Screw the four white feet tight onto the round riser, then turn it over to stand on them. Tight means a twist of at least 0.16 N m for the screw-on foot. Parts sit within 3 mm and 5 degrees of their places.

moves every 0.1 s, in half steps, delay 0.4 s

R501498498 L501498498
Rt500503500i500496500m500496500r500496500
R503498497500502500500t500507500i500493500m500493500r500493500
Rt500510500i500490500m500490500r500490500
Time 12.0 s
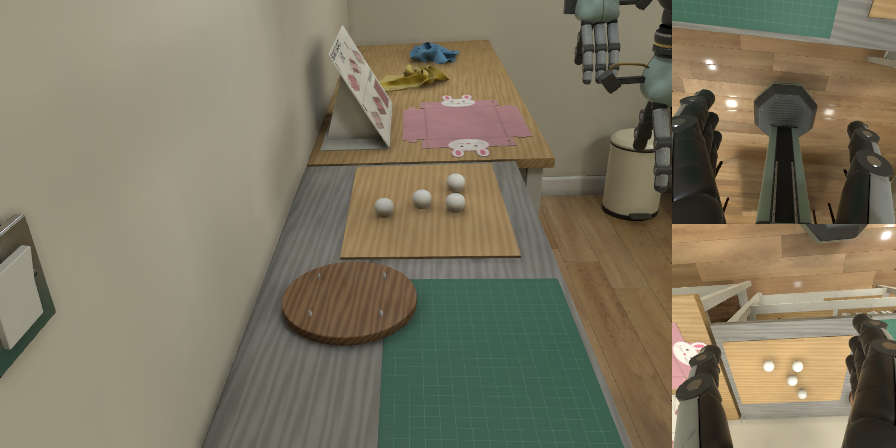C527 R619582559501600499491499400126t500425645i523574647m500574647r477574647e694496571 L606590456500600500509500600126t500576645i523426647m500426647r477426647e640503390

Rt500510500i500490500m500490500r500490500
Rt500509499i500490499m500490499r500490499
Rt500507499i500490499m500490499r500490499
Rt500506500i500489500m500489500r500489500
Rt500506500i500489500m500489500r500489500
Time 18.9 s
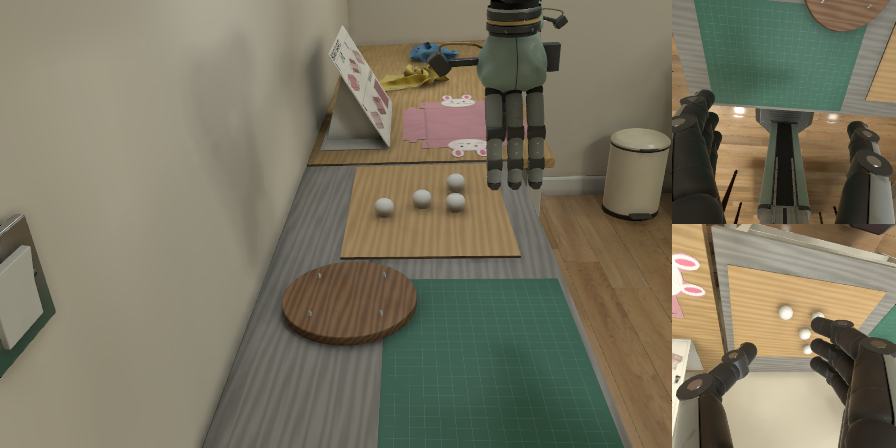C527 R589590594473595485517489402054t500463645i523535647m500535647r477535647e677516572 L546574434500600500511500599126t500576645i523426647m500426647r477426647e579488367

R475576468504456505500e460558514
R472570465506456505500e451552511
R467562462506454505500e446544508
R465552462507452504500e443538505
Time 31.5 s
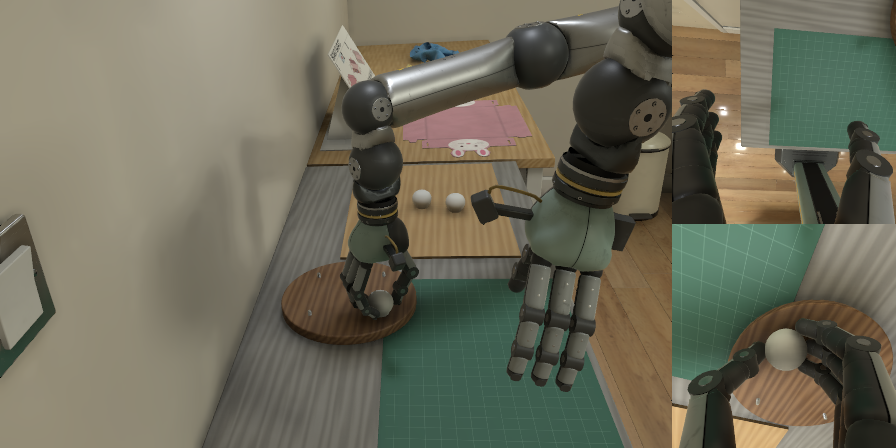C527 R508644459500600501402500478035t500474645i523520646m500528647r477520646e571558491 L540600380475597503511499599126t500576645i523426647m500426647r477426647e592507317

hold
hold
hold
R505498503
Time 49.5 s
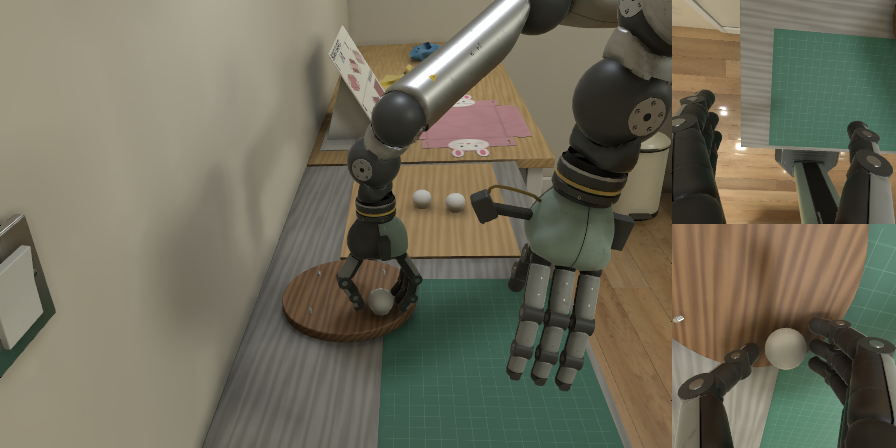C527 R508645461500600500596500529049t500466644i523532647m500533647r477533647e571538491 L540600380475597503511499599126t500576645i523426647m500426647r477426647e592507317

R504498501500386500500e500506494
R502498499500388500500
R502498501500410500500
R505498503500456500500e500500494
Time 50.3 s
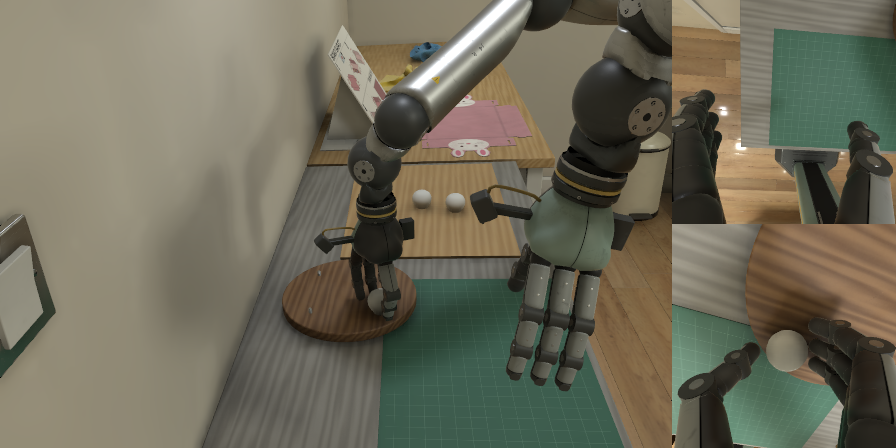C527 R508645461501600500467500594049t500466644i523532647m500533647r477533647e571536489 L540600380475597503511499599126t500576645i523426647m500426647r477426647e592507317

R502498501499502502500t500501501i500499500m500499500r500499500
Rt500504501i500495500m500495500r500495500e499512504
R502498501501502502500t500508500i500492500m500492500r500492500
R505498503500504500500t500505500i500495500m500494500r500495500
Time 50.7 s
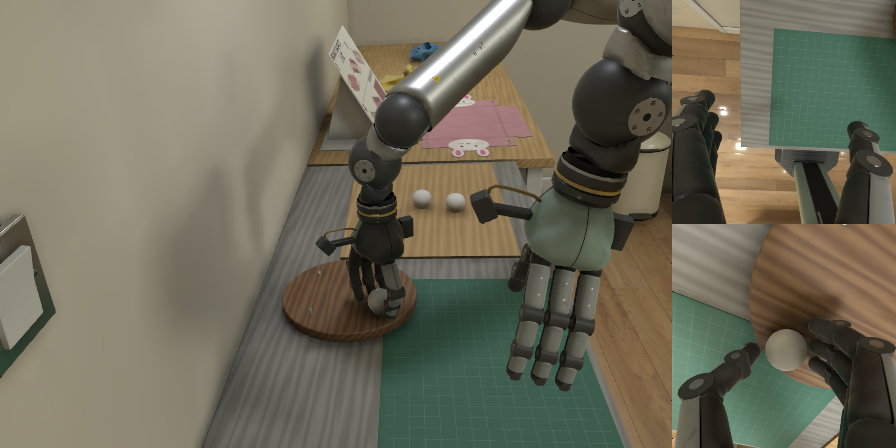C527 R508645461501600500463500593049t500466644i523532647m500533647r477533647e571536490 L540600380475597503511499599126t500576645i523426647m500426647r477426647e592507317

Rt500505500i500495500m500501500r500495500
R502498501500506500500t500502500i500499500m500499500r500499500
R502498501500526500500t500507498i500497499m500495499r500497499
R501498502500550500500t500517494i500492498m500489497r500492498
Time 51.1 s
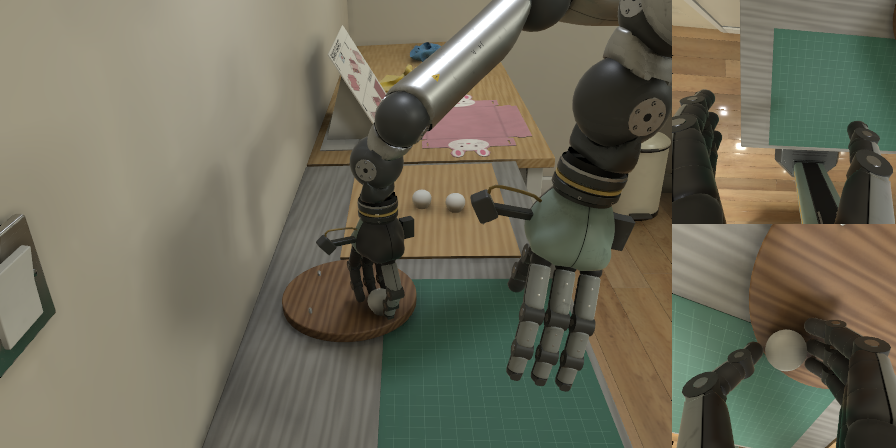C527 R508645461499600500464500593041t500471645i523527647m500529647r477527647e571537491 L540600380475597503511499599126t500576645i523426647m500426647r477426647e592507317

R501500502498580501500t500526489i500487496m500484495r500487496
R499500502498604501500t500524490m500484496
R499500504498612499500t500522492i500493498m500479495r500491498
R499498504498616499500t500519493i500497500m500480496r500493499
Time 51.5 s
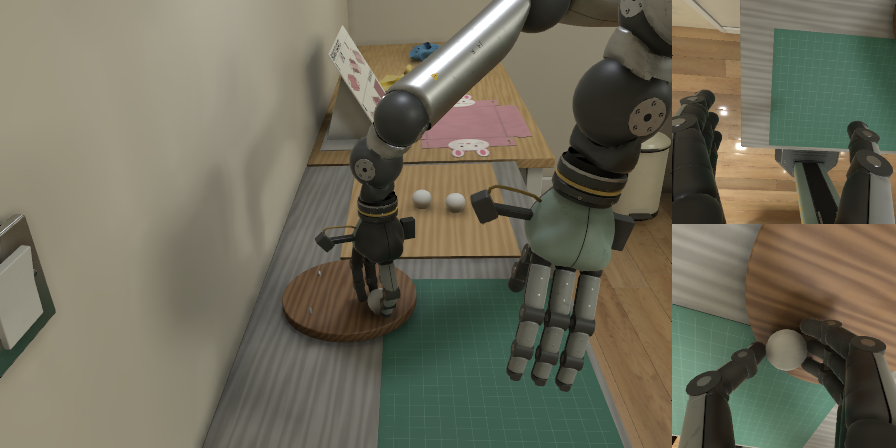C527 R508644461499600500478500597038t500474645i523524646m500529647r477524646e571537492 L540600380475597503511499599126t500576645i523426647m500426647r477426647e592507317

R500498506498618499500t500518494i500498500
R502498506498616501500t500516494i500499500m500481496r500494498
R504498507500618500500t500515495i500500501m500484496r500495498
R504498507498618501500t500513496i500501501m500487498r500497499
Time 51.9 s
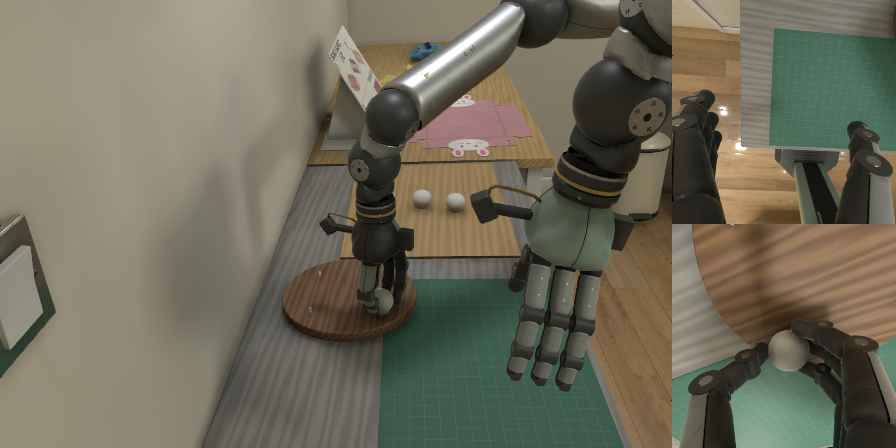C527 R507645461500600500552500585035t500477644i523516644m500530646r477519645e570543492 L540600380475597503511499599126t500576645i523426647m500426647r477426647e592507317

R506500506498618501500t500512496i500502500m500486497
R506500506498616501500t500511496r500498499
R507498504498616499500t500510497
R507498504498618499500
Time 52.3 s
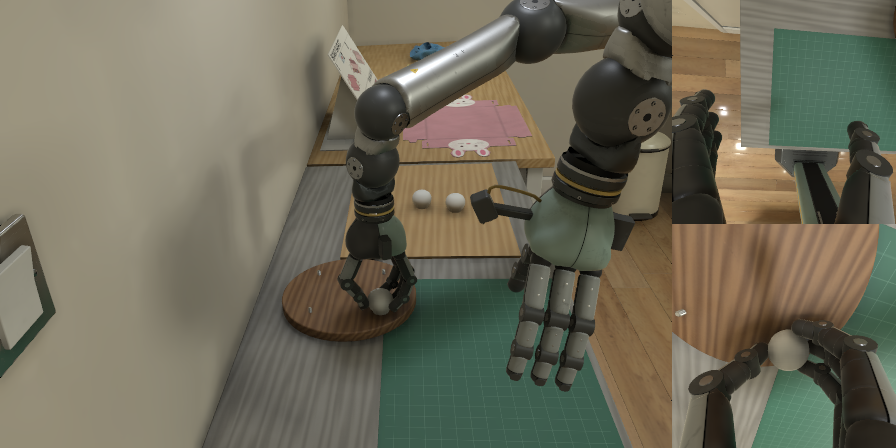C527 R507645461500600500597500525035t500477644i523516645m500530647r477519645e571549493 L540600380475597503511499599126t500576645i523426647m500426647r477426647e592507317

R509498503500618500500
R509498501500618500500
R509498501498618501500
R509500501498616501500
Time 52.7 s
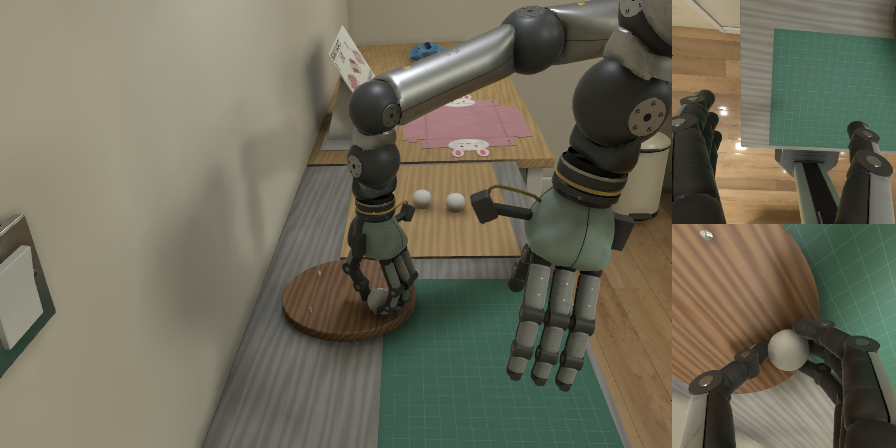C527 R507645462500600500574500433036t500477644i523518645m500530647r477520645e571553495 L540600380475597503511499599126t500576645i523426647m500426647r477426647e592507317

R508498500498618501500e498508494
R508498498498616499500e500500492
R506498498498618499500e501502491
R505498496498618501500e500502494
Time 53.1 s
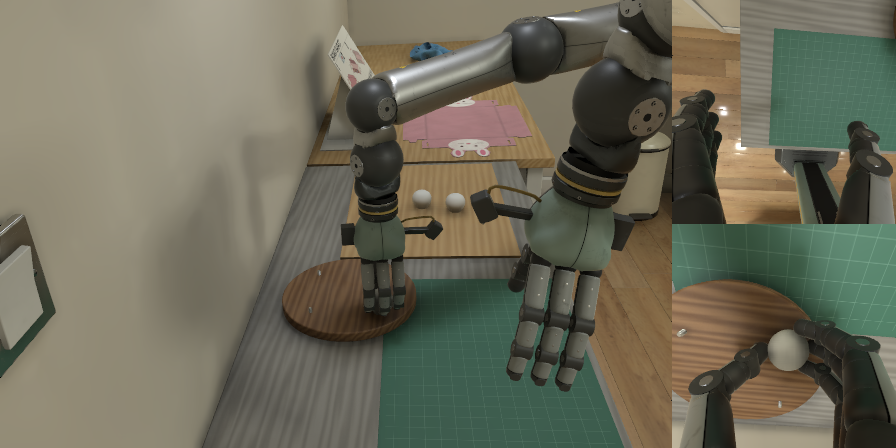C527 R508645462499600500495500400036t500477644i523518645m500530647r477520645e571557496 L540600380475597503511499599126t500576645i523426647m500426647r477426647e592507317

R503498497498618501500
R503498497498618501500e496498489
R501498498498618501500
R501498498500610500500e502496485
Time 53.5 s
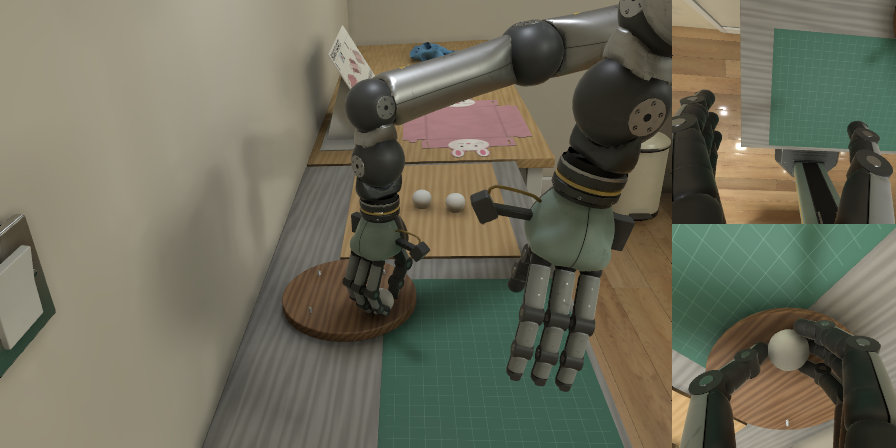C527 R509645462500600500427500432036t500477644i523518645m500530647r477520645e572558496 L540600380475597503511499599126t500576645i523426647m500426647r477426647e592507317

R502498499500570500500
hold
R505498503498504501500
hold
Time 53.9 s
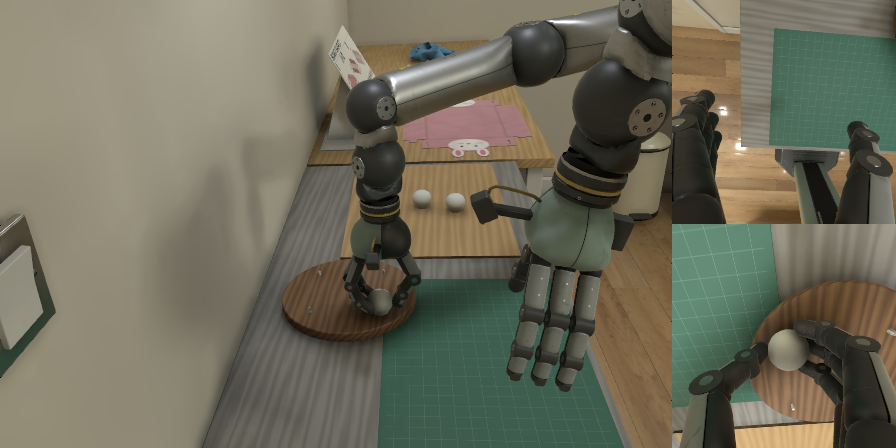C527 R509645461499600500401499513036t500477644i523518645m500530647r477520645e572558495 L540600380475597503511499599126t500576645i523426647m500426647r477426647e592507317

hold
Rt500508498i500499500m500489498
R505498503500502500500t500503499m500496499r500499500
Rt500499500i500501500m500501500r500501500
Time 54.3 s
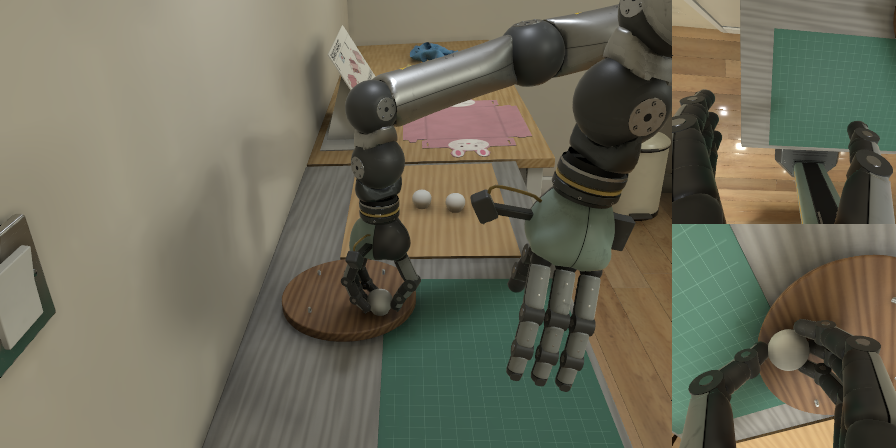C527 R509645460500600499409500543036t500477644i523519645m500530647r477520645e571558495 L540600380475597503511499599126t500576645i523426647m500426647r477426647e592507317

R505498503500496500500
R502498501501474502500t500499500i500502500r500501500
R502498501501450502500t500499500m500501500r500501500e496482495
R502498501501420502500t500497500i500503500m500503500r500504500e494464495
R501496504501396502500t500492500i500509500m500506499r500510500
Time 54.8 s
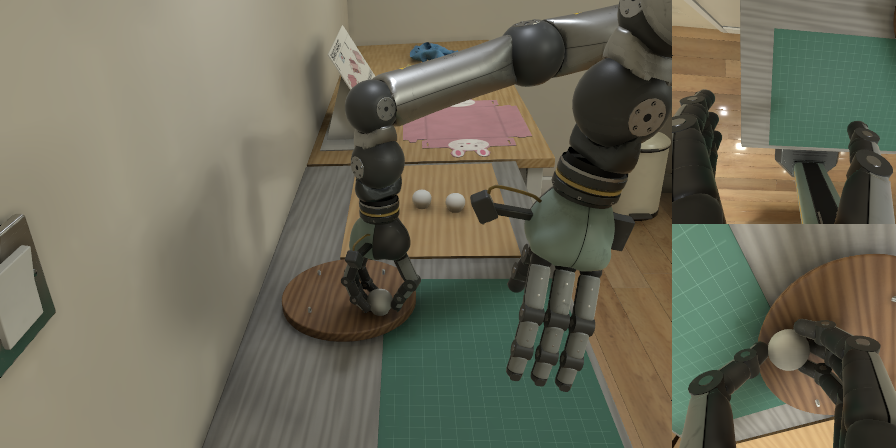C527 R509645460500600499410500543038t500476644i523519645m500531647r477520645e571558495 L540600380475597503511499599126t500576645i523426647m500426647r477426647e592507317

R501496504502384499500t500490500i500510501r500512500
R500498506502380499500i500509501m500502500r500508501
R499496504501382502500t500496500m500499500e496476493
R501498504501384502500i500503501m500497500
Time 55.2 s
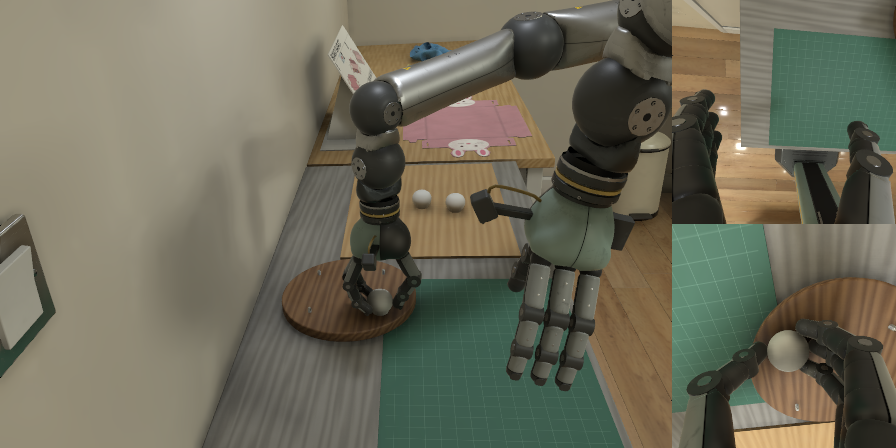C527 R509645461499600500402499518040t500475644i523520645m500532647r477521645e571554496 L540600380475597503511499599126t500576645i523426647m500426647r477426647e592506317

R501498504501380502500m500497500
R502498499500382500500m500497500
R502496499502384501500
R502498499502382501500m500498500e499472484
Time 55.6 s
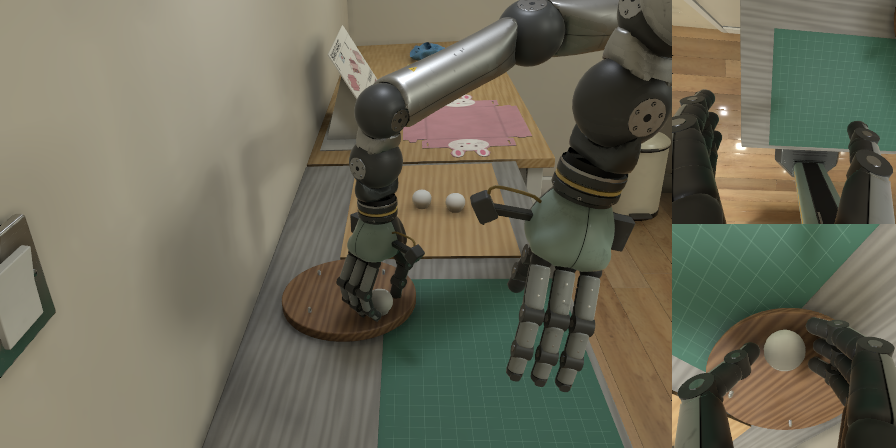C527 R508645461499600500430499429053t500466644i523531646m500537647r477533646e571549495 L540600380475597503511499599126t500576645i523426647m500426647r477426647e592506317

R502498501500382500500
R502496501500382500500
R501496502501384502500
R502500501501388502500e501496489
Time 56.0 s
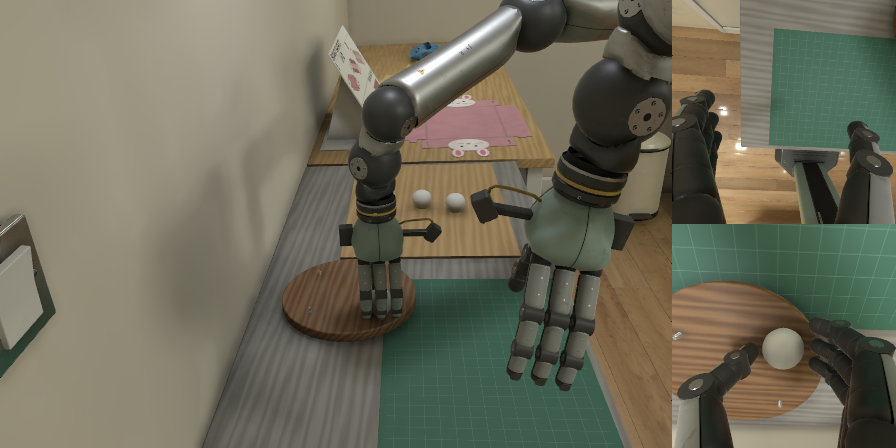C527 R508645461500600499501499400051t500466644i523532647m500534647r477533646e570544494 L540600380475597503511499599126t500576645i523426647m500426647r477426647e592506317

R502498499501388502500e501502489
R504500499501388502500e500506494
R504498501501386502500e501508496
R504498501502388501500e499510496
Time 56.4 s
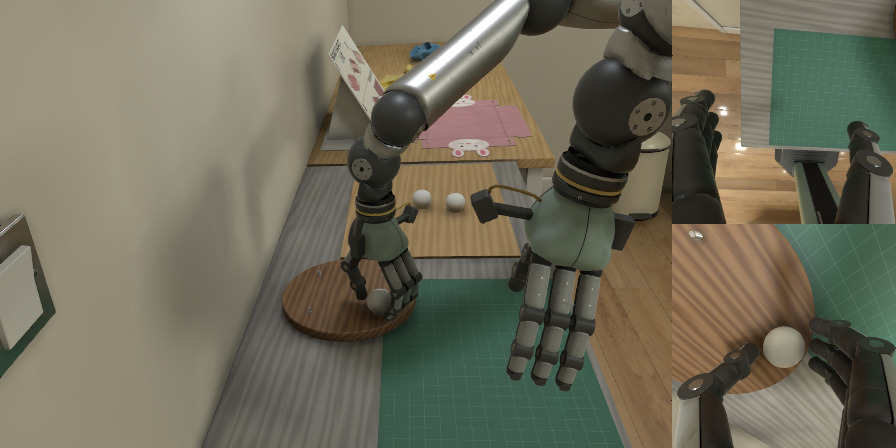C527 R507645461500600500584500446050t500466644i523532647m500533647r477533646e571537491 L540600380475597503511499599126t500576645i523426647m500426647r477426647e592507317

R502498501502386501500e498506494
R504498501500386500500e500502492
R504498501500388500500e500504494
R504498501501386502500e501506496
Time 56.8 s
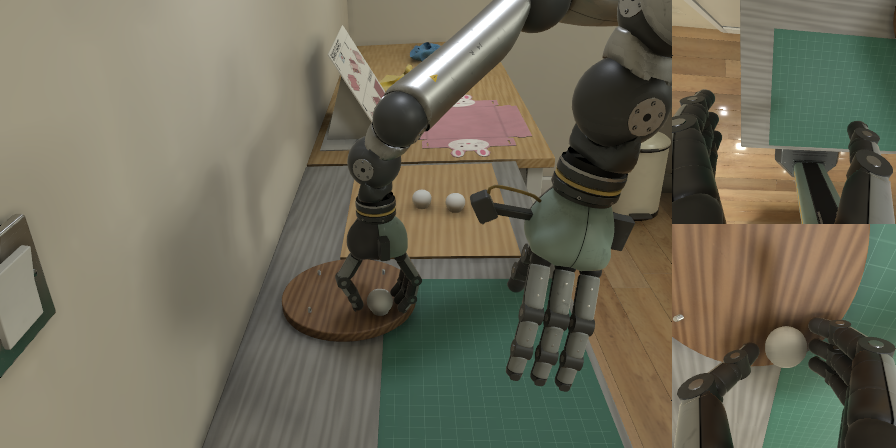C527 R507645461500600500596501527049t500466644i523532647m500533647r477533646e571537491 L540600380475597503511499599126t500576645i523426647m500426647r477426647e592507317

R504500501501388502500e499506498
R503498503501388502500e501502491
R505498503502410501500
R504496501500452500500
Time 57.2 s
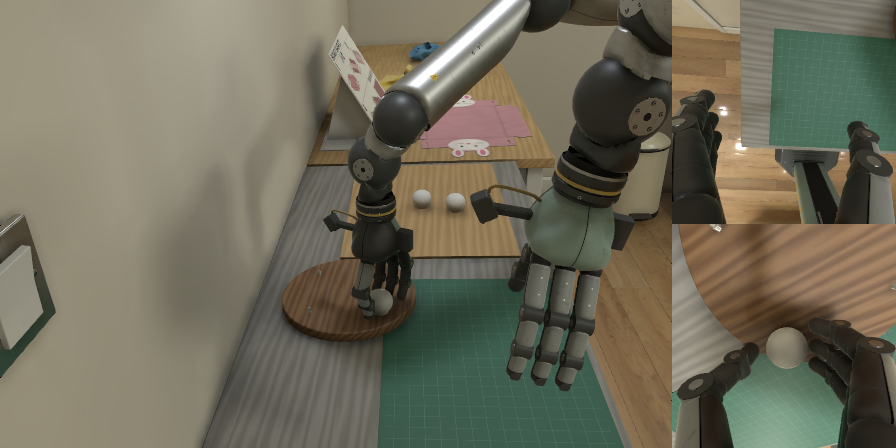C527 R508645461500600500552500585049t500466644i523532647m500533647r477533646e571537491 L540599380475597503511499599126t500576645i523426647m500426647r477426647e592507317

hold
hold
R503500503
hold
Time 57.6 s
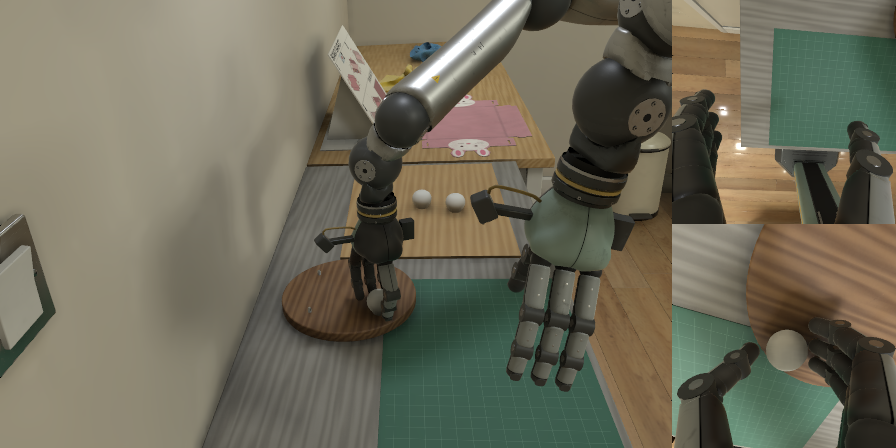C527 R508645461499600500472500596049t500466644i523532647m500533647r477533646e571536490 L540600380475597503511499599126t500576645i523426647m500426647r477426647e592507317

hold
R502498501
hold
hold
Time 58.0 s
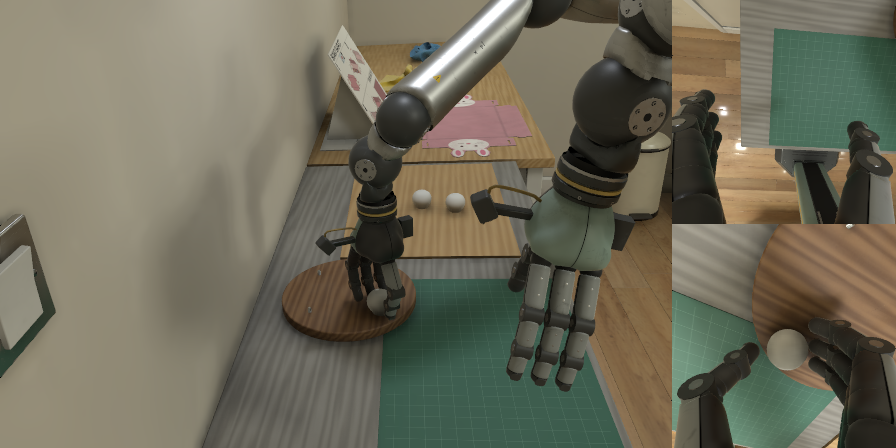C527 R508645461500600500461500592049t500466644i523532647m500533647r477533646e571535490 L540600380475597503511499599126t500576645i523426647m500426647r477426647e592507317

Rt500502500i500497500m500497500r500497500
R502500501502502499500t500506500i500493500m500493500r500494500e496518495
R502498501502504499500t500509500i500495500m500490500r500491500e496520495
R502498501500504500500t500509500i500495500m500500499r500495500e498516499
Rt500504500i500495500m500501499r500495500
R502498501500506500500t500499500i500499500m500498499r500499500
R501498502501526502500t500508498i500496499m500491499r500496499
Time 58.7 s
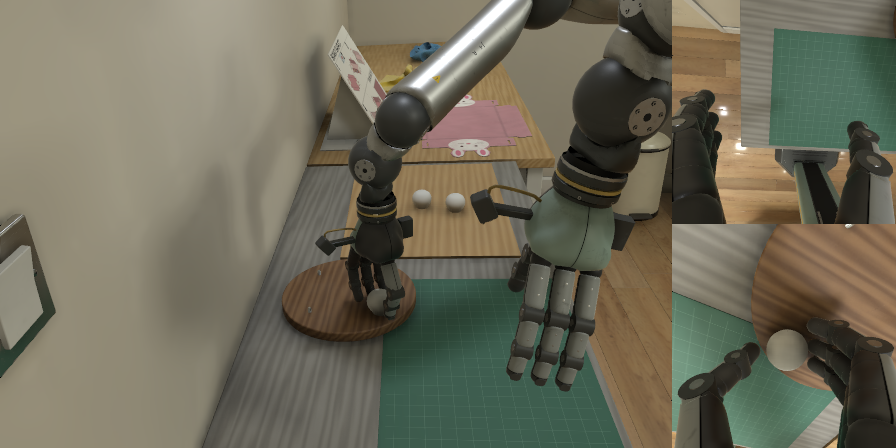C527 R508645461500600500462500593046t500467645i523530647m500531647r477531646e571536490 L540600380475597503511499599126t500576645i523426647m500426647r477426647e592507317

R501498502500550500500t500519493i500492497m500486497r500491497
R501500502498580501500t500526489i500487496m500483496r500487496
R499500504498604501500t500523490i500490497r500490497
R500500506500616500500t500522492m500481496
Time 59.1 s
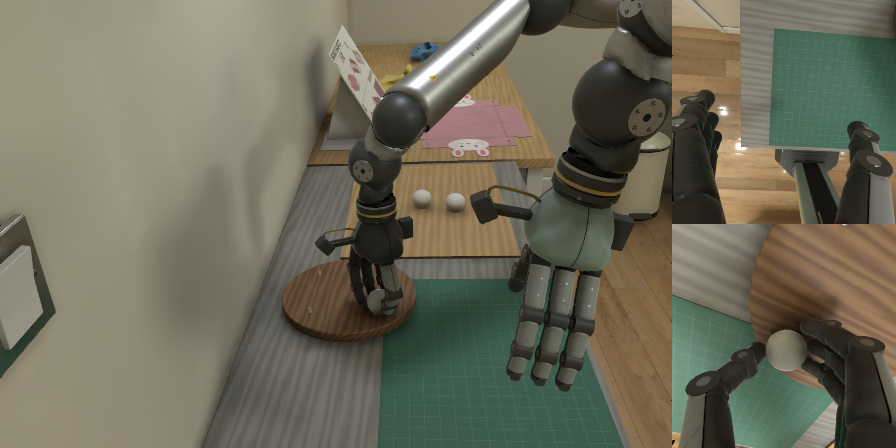C527 R508645461500600500465500594040t500473645i523524647m500530646r477524646e571538491 L540600380475597503511499599126t500576645i523426647m500426647r477426647e592507317

R500500506500616500500t500520493i500499500r500492498
R502500506498620501500t500518494m500482496r500493499
R502500508498618501500t500516495i500500501r500494499
R502500508498616501500t500514495i500501500m500483496r500495499
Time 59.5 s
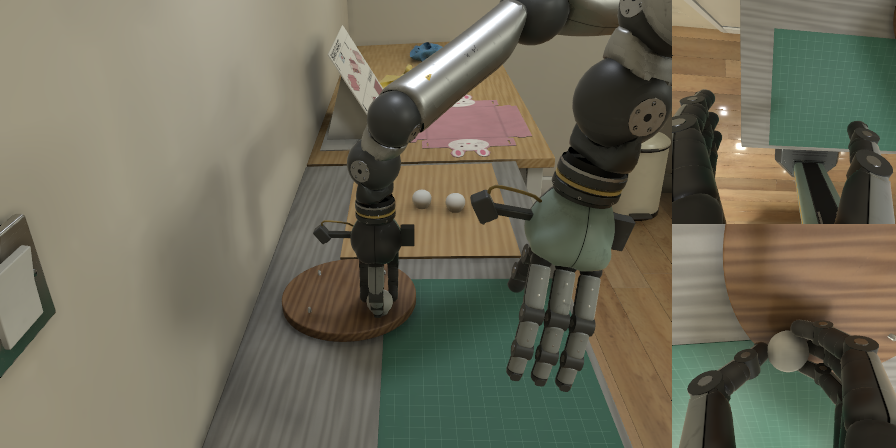C527 R507645460499600500521500598034t500477643i523515644m500529646r477519645e571542491 L540600380475597503511499599126t500576645i523426647m500426647r477426647e592507317

R504500507498616501500t500513496i500501501m500484497r500496499
R504500507498618501500t500512496i500502500m500487497
R504500507498620501500t500511496m500485497r500497499
R506500506498620501500t500510497m500486497
